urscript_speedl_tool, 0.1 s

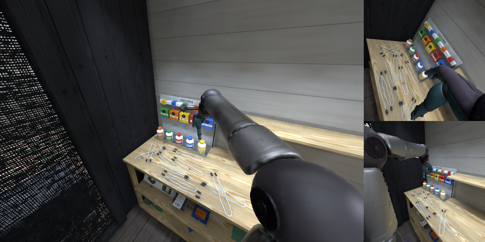R 79 346 538, 0 100 0, -13 0 99, 96, tips 15 -12 123, 21 106 124, 4 106 125, -13 107 122, -28 104 102. Base. Camera 838, 0 47 88, 100 0 0

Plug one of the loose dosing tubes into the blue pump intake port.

speedl(in_tool([0.000, 0.000, 0.000, 0.00, 0.00, 0.00]), a=5)
rq_move(0)
set_thumb([0.000, 0.000, 0.000])
set_index([0.000, 0.000, 0.000])
set_middle([0.000, 0.000, 0.000])
set_ring([0.000, 0.000, 0.000])
set_little([0.000, 0.000, 0.000])
set_base([0.106, 0.198, -0.27])
